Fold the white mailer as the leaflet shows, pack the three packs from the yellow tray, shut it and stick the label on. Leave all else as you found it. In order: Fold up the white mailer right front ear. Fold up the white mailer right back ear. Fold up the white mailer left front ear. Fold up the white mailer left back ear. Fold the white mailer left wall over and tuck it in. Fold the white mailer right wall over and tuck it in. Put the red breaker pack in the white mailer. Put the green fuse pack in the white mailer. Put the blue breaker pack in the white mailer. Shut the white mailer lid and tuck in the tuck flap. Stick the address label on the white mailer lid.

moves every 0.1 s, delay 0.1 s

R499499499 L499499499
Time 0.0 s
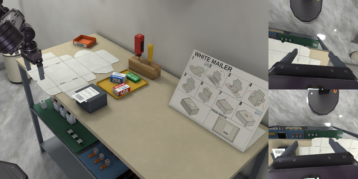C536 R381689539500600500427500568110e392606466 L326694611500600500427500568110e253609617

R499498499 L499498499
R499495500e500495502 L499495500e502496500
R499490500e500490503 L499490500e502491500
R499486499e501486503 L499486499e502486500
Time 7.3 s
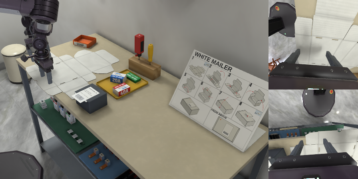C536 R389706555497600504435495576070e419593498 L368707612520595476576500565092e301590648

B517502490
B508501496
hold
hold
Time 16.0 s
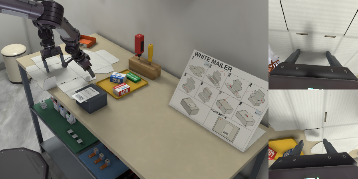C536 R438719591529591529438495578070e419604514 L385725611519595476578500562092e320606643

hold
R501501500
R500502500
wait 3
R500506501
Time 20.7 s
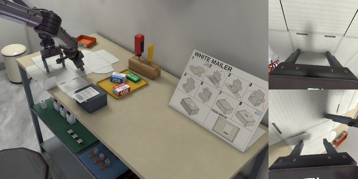C536 R420718614504579562446449568070e415613513 L385725611519595476578500562092e320606643

R505466495494500495500e512474496
R501464496491498493520e511471503
R492478493492486491500e507478504
R483497488495472490500e505483502 L498510500
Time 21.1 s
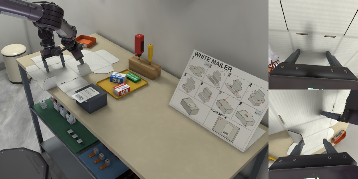C536 R420705612508583555442459571070e419604512 L385725611519595476578500562092e320606643

R480505486496466491500 L498500500
R479505485496466491522 L496490500500498501478
R479506485497466491500 L488488501500487503500
R479509484497466490500 L478491503500476505500
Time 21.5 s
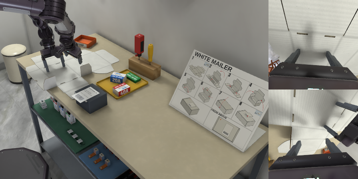C536 R413706607496586550411474538092e421598513 L385724612519595476578501563092e319605645

R479515485496466490500e496501515 L471496502500471506500e480502510
R483521487496466490500e493508517 L472498503500469507500e482502508
R486524487496466491500e492511518 L474499504499469507500e483504506
R488524488496467491500e491511518 L475499504499470507500
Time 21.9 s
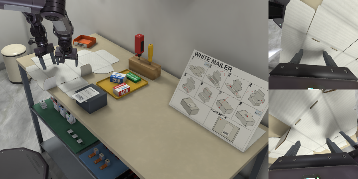C536 R404712601485590540401489489092e420598517 L374721613519597484545506589070e310605650

R490521489497471492500e491511517 L475498504500470507500
R491517490498476493500e492510513 L474498503500469507500
R492512492498482495500e493510509 L473498502499469507500
R495509494498488496500 L473498502499470507500
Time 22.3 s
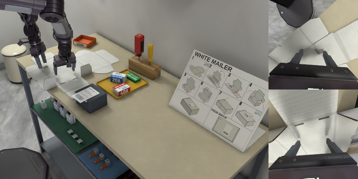C536 R400722597481594528415498448092e417602523 L363721615514599491499509600070e301607652

R498507496499494498500 L473499502500471507500
R499508498 L475499502500472507500
R500511499 L479498502500475506500
R500513500 L483498502500480504500
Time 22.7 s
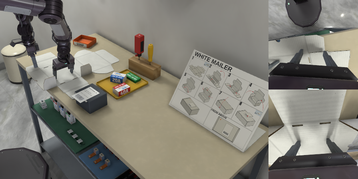C536 R399725595481595524422500438092e415604526 L352720616507600495455507589070e294609654

R500514499 L491500501500488503500
R500515499
L502501501
hold
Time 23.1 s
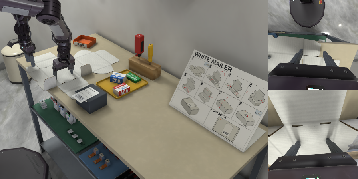C536 R399725595481595524422500438092e415605526 L347719617503600497438505578070e291610653

L501501500
L501506501e502500500
L500511501499500500500e503502499
L501511501
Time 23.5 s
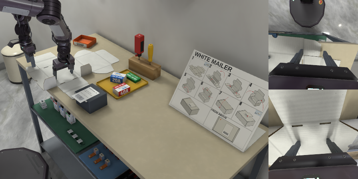C536 R399725595481595524422500438092e415605526 L347721617503600496438505578070e292611653

L501509500
L502508499
L502508498
L502505497
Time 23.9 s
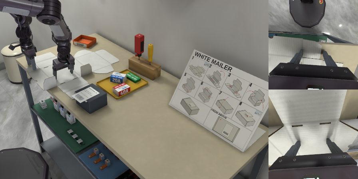C536 R399725595481595524422500438092e415605526 L347725617503600496438505578070e293613652

L503501497
L504500497
L503498497499500499500
L502493499497500498500
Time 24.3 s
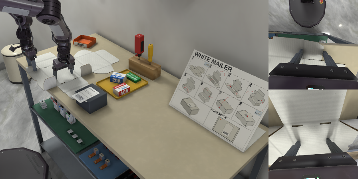C536 R399725595481595524422500438092e415605526 L348726616503600496438505578070e295614651

L502487499495500496500
L503483497494500494500
L504482496493500494500
L505483494494500496500
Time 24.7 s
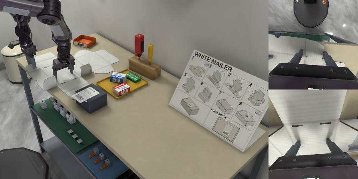C536 R399725595481595524422500438092e415605526 L349720615510599489438515577071e287610654

L506484493496500497500
L507486492497500498500e500492503
L506489493e502494502
L499493503495500497500
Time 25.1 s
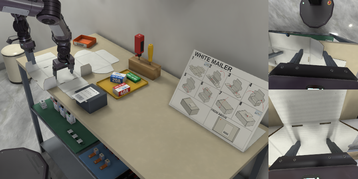C536 R399725595481595524422500438092e415605526 L350714613513598484439521577071e286608656

L490499513492500494500
L487515517490500492500
L490528513490500492500
L499523503493500494500
